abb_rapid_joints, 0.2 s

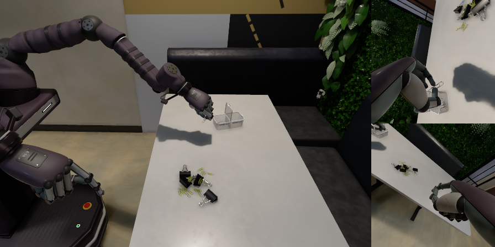R joints 17 8 -15 125 -132 -9 96, 539 -400 217, 0 0 -100, 100 0 0, 0, tips 35 89 106, 29 118 141, 6 32 67, -9 29 61, -21 30 56. L joints 6 68 9 67 -129 6 56, 876 115 85, 43 28 -86, -68 73 -10, 0, tips 17 -30 122, 17 -51 123, 7 -36 72, -9 -34 63, -22 -34 56. Torso joints 521. Camera 827 -710 634, -4 82 -57, 100 4 -1
T_ROB_R: MoveAbsJ [17.3,8.2,-15.2,124.6,-131.8,-9.4,96.5], vmax, fine, tool0;
T_ROB_R: g_MoveTo 0.0;
T_ROB_R: Set_thumb [34.7,89.0,105.6];
T_ROB_R: Set_index [29.5,117.5,140.5];
T_ROB_R: Set_middle [5.6,31.6,67.0];
T_ROB_R: Set_ring [-8.5,28.9,61.0];
T_ROB_R: Set_little [-21.0,30.1,55.9];
T_ROB_L: MoveAbsJ [6.1,68.1,9.3,67.1,-129.4,5.5,55.9], vmax, fine, tool0;
T_ROB_L: g_MoveTo 0.0;
T_ROB_L: Set_thumb [16.8,-29.8,121.7];
T_ROB_L: Set_index [17.0,-50.9,123.1];
T_ROB_L: Set_middle [6.7,-35.5,71.7];
T_ROB_L: Set_ring [-8.6,-34.2,62.6];
T_ROB_L: Set_little [-22.3,-33.5,56.0];
Set_torso [521.0];

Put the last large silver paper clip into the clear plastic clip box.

T_ROB_R: MoveAbsJ [17.4,8.2,-15.1,124.6,-131.8,-9.3,96.4], vmax, fine, tool0;
T_ROB_R: Set_thumb [34.6,89.4,105.2];
T_ROB_R: Set_middle [5.7,31.4,67.2];
T_ROB_R: Set_little [-21.2,30.1,56.7];
T_ROB_L: MoveAbsJ [14.8,74.4,22.7,61.4,-147.2,16.6,56.5], vmax, fine, tool0;
T_ROB_L: Set_thumb [16.8,-32.2,120.7];
T_ROB_L: Set_index [17.5,-47.7,121.6];
T_ROB_L: Set_middle [6.7,-35.7,72.0];
T_ROB_L: Set_ring [-8.6,-34.5,62.6];
T_ROB_L: Set_little [-22.3,-33.4,56.2];
